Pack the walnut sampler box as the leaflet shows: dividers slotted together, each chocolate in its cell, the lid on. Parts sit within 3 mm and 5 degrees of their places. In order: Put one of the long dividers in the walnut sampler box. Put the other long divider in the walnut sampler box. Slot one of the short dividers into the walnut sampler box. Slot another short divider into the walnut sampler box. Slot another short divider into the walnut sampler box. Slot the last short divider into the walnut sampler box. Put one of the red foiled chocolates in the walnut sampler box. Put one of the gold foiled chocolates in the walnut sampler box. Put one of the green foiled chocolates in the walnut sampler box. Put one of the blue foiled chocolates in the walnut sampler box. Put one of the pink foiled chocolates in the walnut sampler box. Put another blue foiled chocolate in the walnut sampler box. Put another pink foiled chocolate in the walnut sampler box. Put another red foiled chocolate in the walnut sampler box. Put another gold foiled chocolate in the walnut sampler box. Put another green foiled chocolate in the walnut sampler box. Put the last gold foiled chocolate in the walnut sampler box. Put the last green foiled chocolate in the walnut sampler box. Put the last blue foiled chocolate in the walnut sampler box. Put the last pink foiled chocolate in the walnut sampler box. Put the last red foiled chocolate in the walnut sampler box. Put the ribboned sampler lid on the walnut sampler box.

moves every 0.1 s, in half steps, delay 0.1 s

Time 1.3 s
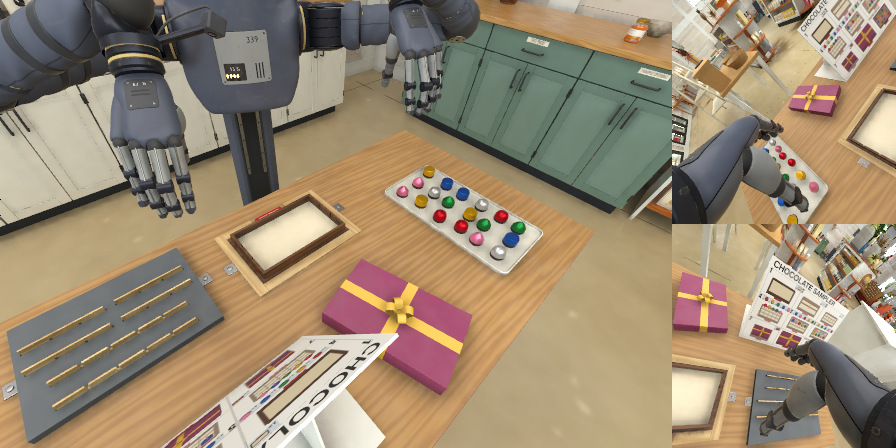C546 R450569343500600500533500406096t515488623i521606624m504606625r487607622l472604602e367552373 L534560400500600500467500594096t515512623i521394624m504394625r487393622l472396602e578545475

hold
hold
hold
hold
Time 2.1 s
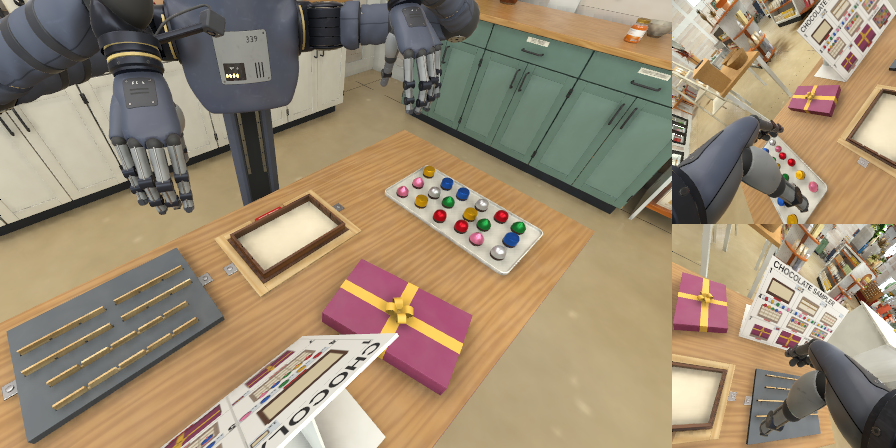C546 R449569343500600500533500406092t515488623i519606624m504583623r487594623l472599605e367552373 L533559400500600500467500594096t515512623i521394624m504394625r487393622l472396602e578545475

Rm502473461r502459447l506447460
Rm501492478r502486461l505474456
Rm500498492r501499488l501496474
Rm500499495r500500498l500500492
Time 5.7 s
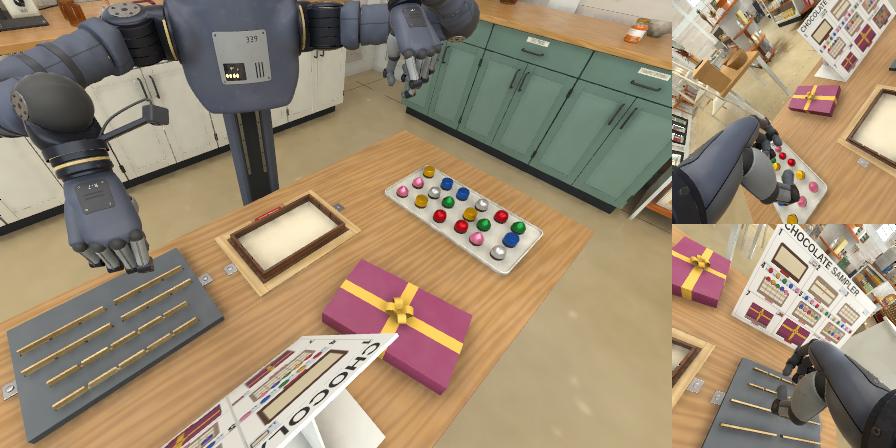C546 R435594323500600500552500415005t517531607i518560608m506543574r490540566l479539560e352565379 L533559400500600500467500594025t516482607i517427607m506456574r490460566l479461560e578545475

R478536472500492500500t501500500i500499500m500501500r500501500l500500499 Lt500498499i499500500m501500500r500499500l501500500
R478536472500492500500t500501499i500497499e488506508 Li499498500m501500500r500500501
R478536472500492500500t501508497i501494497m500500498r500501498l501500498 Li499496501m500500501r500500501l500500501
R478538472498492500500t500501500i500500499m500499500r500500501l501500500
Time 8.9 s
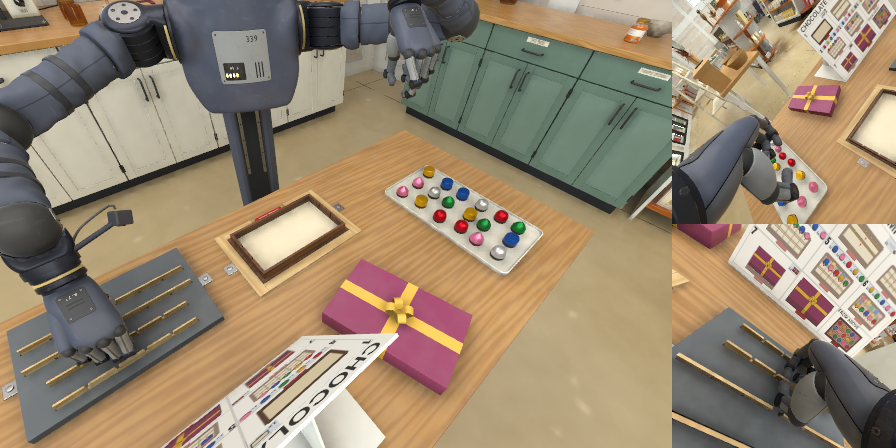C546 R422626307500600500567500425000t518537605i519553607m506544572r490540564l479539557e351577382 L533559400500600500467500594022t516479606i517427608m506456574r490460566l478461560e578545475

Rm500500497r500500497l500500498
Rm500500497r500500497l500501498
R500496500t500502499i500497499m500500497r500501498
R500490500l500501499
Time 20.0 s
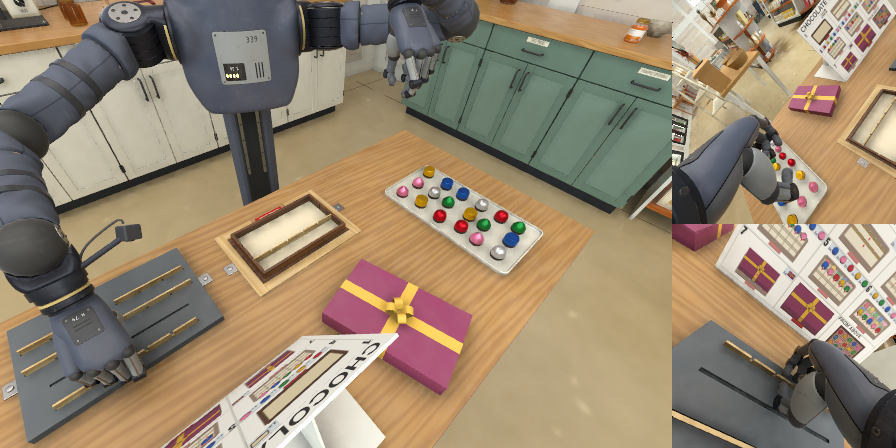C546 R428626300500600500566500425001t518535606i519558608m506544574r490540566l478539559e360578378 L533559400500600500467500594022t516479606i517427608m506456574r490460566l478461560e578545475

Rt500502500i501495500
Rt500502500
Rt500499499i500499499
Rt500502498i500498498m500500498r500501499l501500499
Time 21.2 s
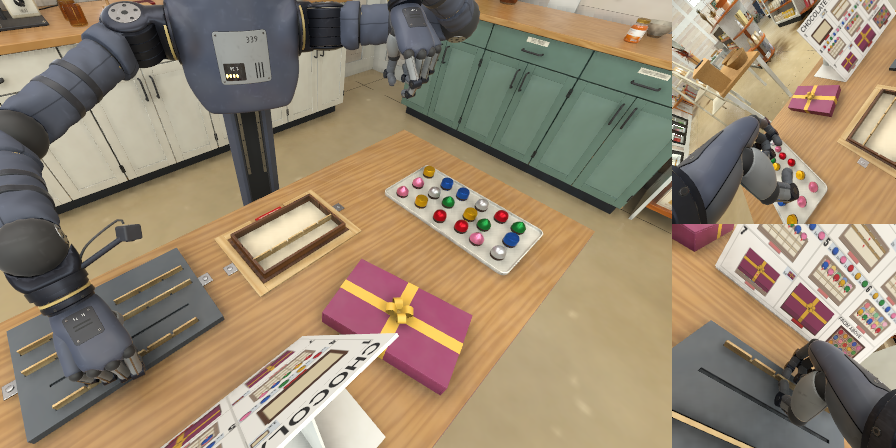C546 R429626299500600500566500425000t518538606i519553608m507544568r490540560l479540555e361578378 L533559400500600500467500594022t516479606i517427608m506456574r490460566l478461560e578545475

R500486500r500501499l500500499
R500476500
R500470502
R504462508
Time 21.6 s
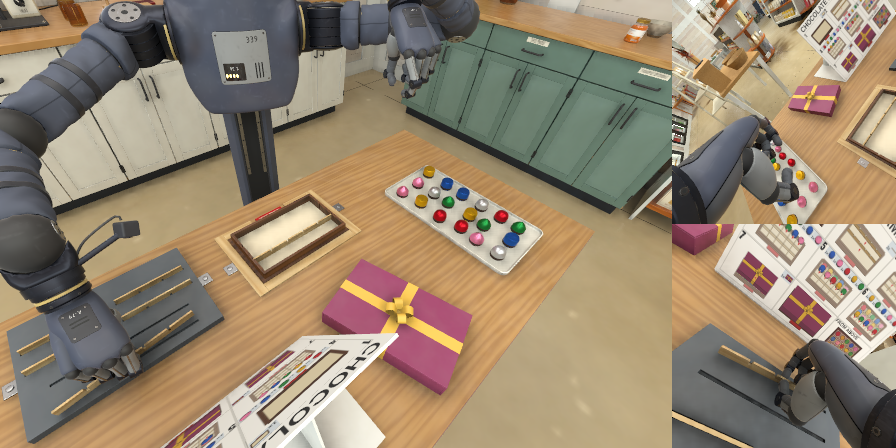C546 R429624299500600500566500425000t518538606i519553608m507544567r490541559l478540554e360577378 L533559400500600500467500594022t516479606i517427608m506456574r490460566l478461560e578545475

R510458516
R526460538
R541468562498502498500
R551482578
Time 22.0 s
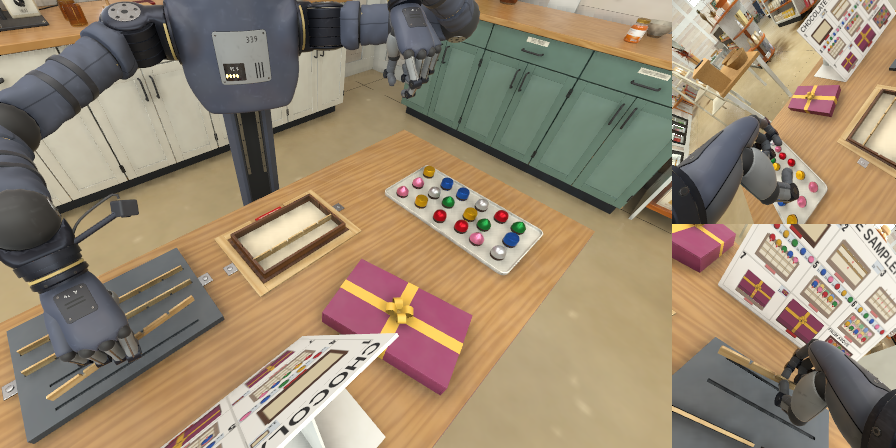C546 R431615303500600500566500425000t517538606i519553608m507544567r490541559l478540553e359574378 L533559400500600500467500594022t516479606i517427608m506456574r490460566l478461560e578545475

R557494586498504498500e488500506
R559502587498504498500
R559502587498502496500
R559502589498502496500
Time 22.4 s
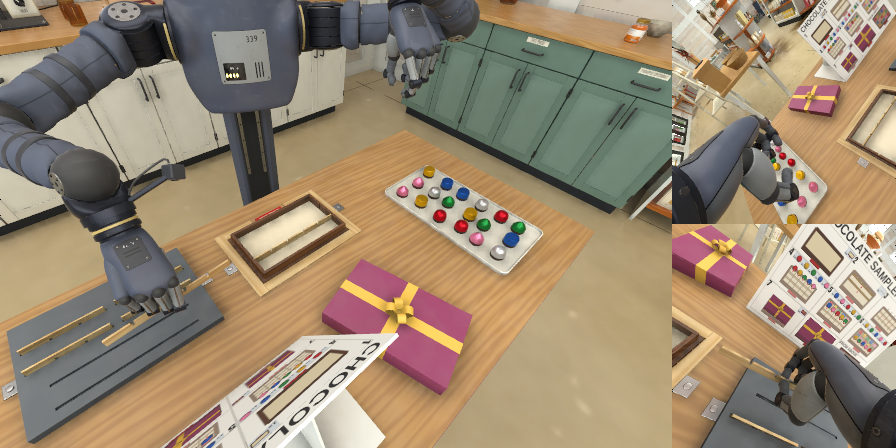C546 R443613321502600497564497423000t517538606i519553608m507544567r490541559l478540553e356574379 L533559400500600500467500594022t516479606i517427608m506456574r490460566l478461560e578545475

R559500587498504498500
R559500587498504498500
R559500587498502498500
R559500587498502498500t501502499i501497498e542512488
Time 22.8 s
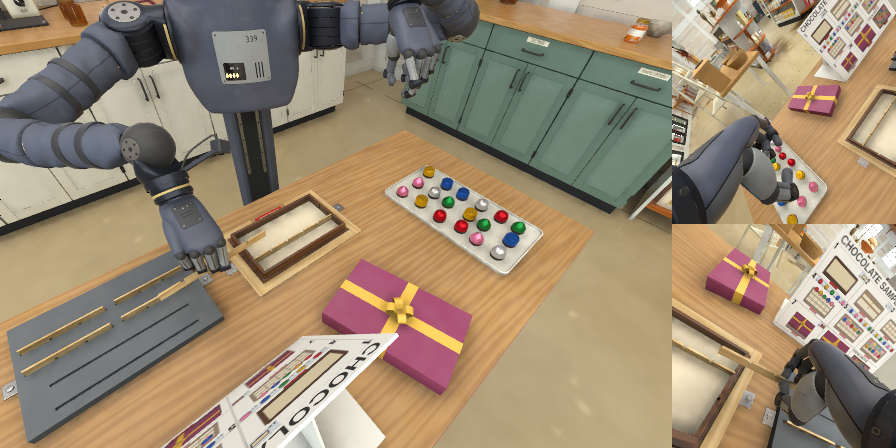C546 R455613340504600495562493422000t517538606i519553608m507544567r490541559l478540553e360578378 L533559400500600500467500594022t516479606i517427608m506456574r490460566l478461560e578545475

R559500587498504498500e550512486
R559500587498504498500
R559502585498502498500
R555514580498502498500
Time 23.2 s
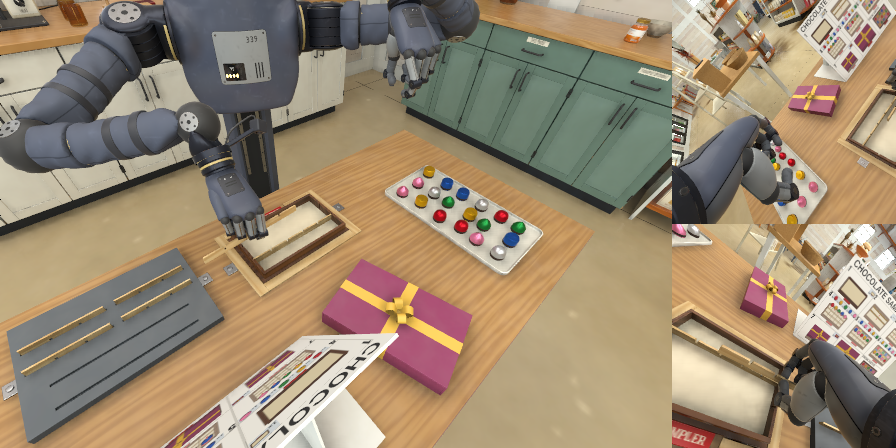C546 R468613358506600493560491421000t518538606i519552608m507544567r490541559l478540553e370581376 L533559400500600500467500594022t516479606i517427608m506456574r490460566l478461560e578545475

R547526570498502498500
R528534548
R514532524
R504522508
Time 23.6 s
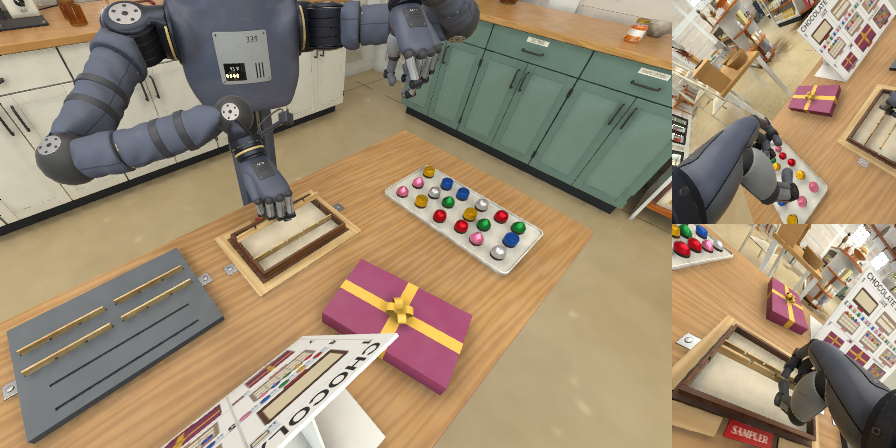C546 R478618372507599491559489420000t518538606i520552608m507544567r490541559l478540553e382587376 L533559400500600500467500594022t516479606i517427608m506456574r490460566l478461560e578545475

hold
hold
hold
hold
R500502500492500504500
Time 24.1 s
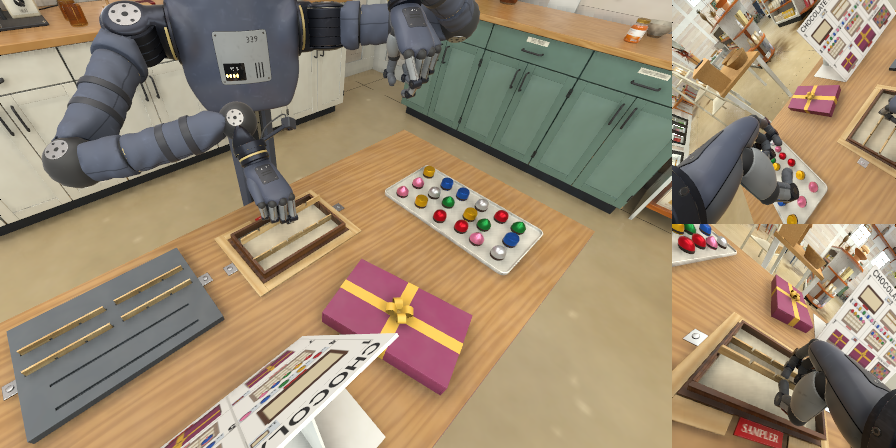C546 R478621373507599491559489420000t518538606i520552608m507544567r490541559l478540553e383589376 L533559400500600500467500594022t516479606i517427608m506456574r490460566l478461560e578545475

R500504500486500510500e518490494
R500506502490500508500
R500506500
R500506500500502500500
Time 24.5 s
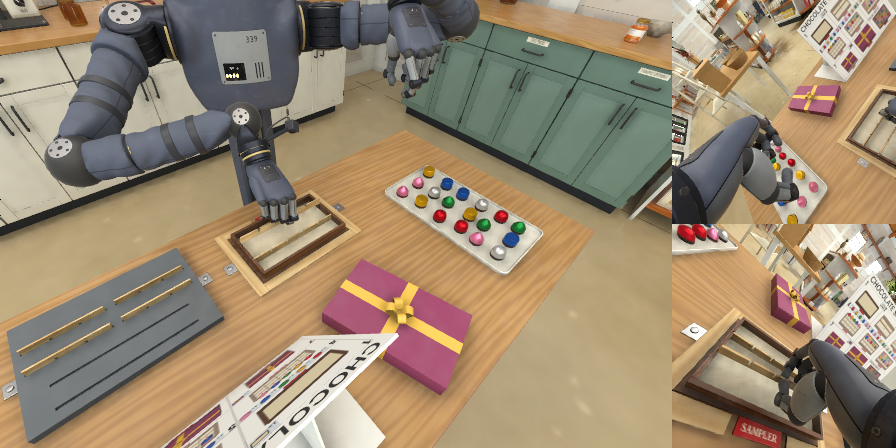C546 R478621373502599485560487421000t518538606i520552608m507544567r490541559l478540553e385588376 L533559400500600500467500594022t516479606i517427608m506456574r490460566l478461560e578545475

R500502500500504500500
R500502500
R500502500500504500500
R498502500500504500500
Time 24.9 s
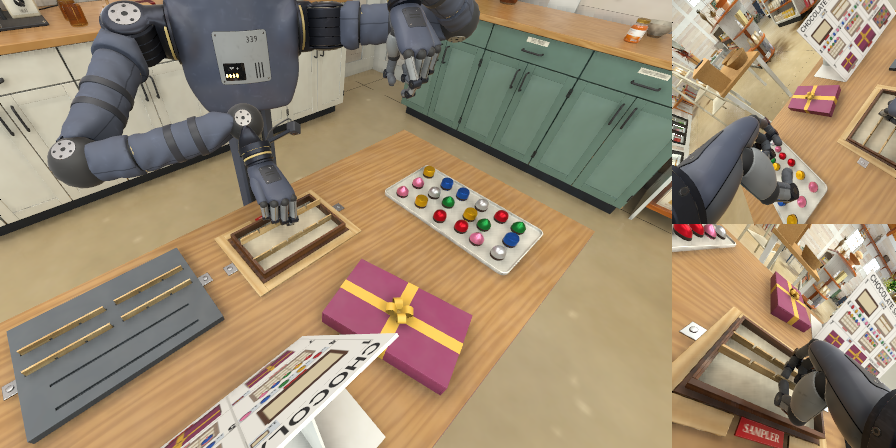C546 R478622373502599485558487420000t518538606i520552608m507544567r490541559l478540553e386588376 L533559400500600500467500594022t516479606i517427608m506456574r490460566l478461560e578545475

R498502500
R500502500
R500502500
hold
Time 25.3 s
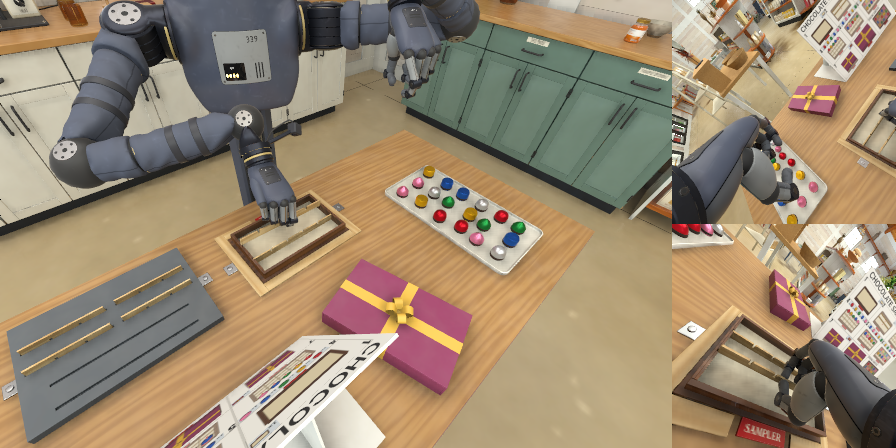C546 R478623373502599485557487419000t518538606i520552608m507544567r490541559l478540553e386589376 L533559400500600500467500594022t516479606i517427608m506456574r490460566l478461560e578545475

hold
R500500500
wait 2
R502502500498498500500
R504504502
R502504502
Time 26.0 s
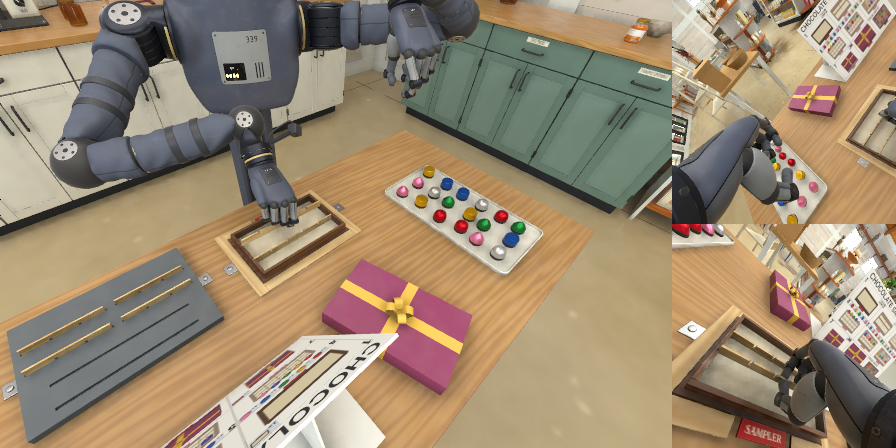C546 R478623373502599484557486419000t518538606i520552608m507544567r490541559l478540553e386589376 L533559400500600500467500594022t516479606i517427608m506456574r490460566l478461560e578545475

R500504500
R500504500502500498500
R498504502502502498500
R498504502
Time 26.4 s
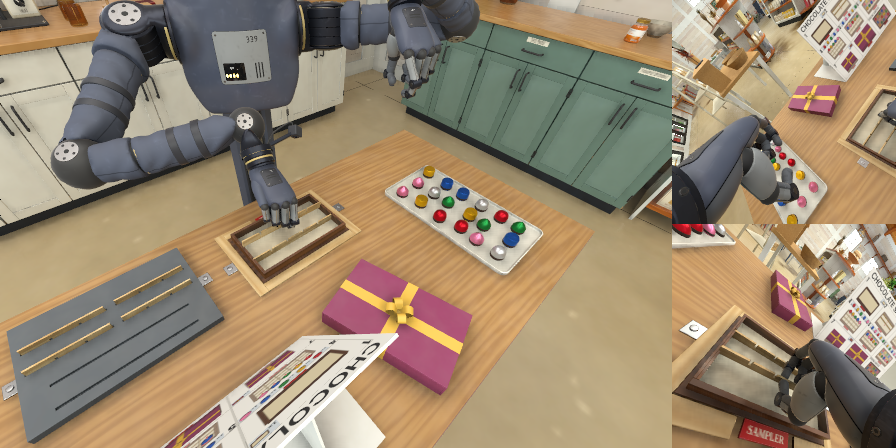C546 R479624373503599485557486419000t518538606i520552608m507544567r490541559l478540553e386590377 L533559400500600500467500594022t516479606i517427608m506456574r490460566l478461560e578545475

R498504502500502500500
R500504500502500498500
R500506498
hold
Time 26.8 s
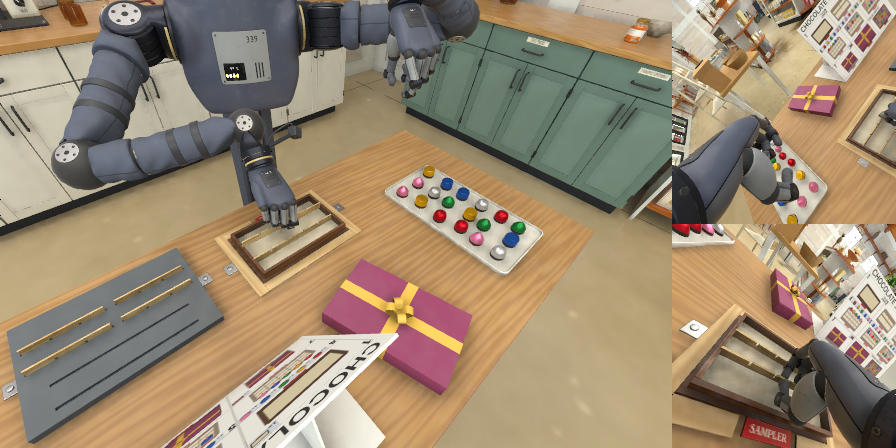C546 R478625373503599486557486419000t518538606i520552608m507544567r490541559l478540553e385590377 L533559400500600500467500594022t516479606i517427608m506456574r490460566l478461560e578545475

hold
hold
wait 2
R500502500506498502500
R500506500510496504500
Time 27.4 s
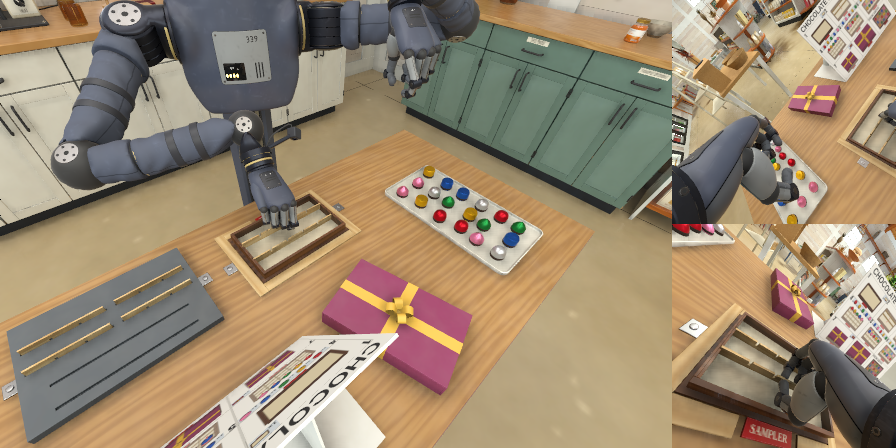C546 R478625373504599486557486419000t518538606i520552608m507544567r490541559l478540553e385591377 L533559400500600500467500594022t516479606i517427608m506456574r490460566l478461560e578545475

R500508500512496504500
R500506500512496502500i500498499
R500502498510498502500t500501500i500499500
Rt500499500i500501500
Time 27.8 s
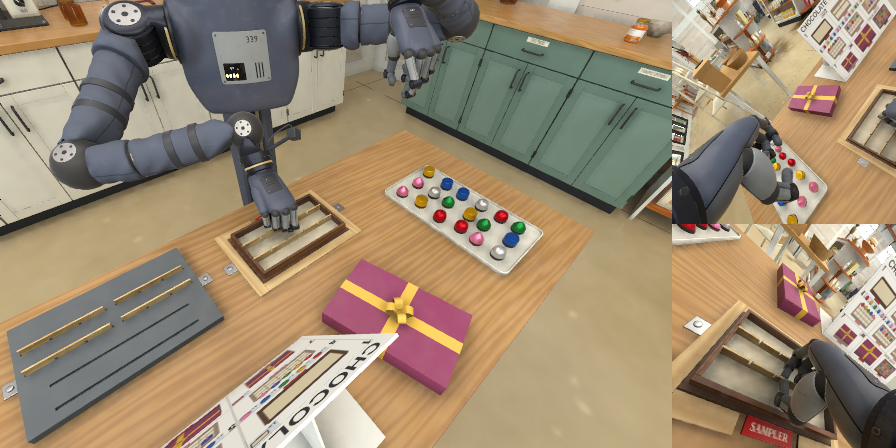C546 R478627373502600494559494420000t518538606i519552608m507544567r490541559l478540553e384590377 L533559400500600500467500594022t516479606i517427608m506456574r490460566l478461560e578545475

R502500498500500500500t500498500i500502500
Rt500497500i500503500
R500500500
hold
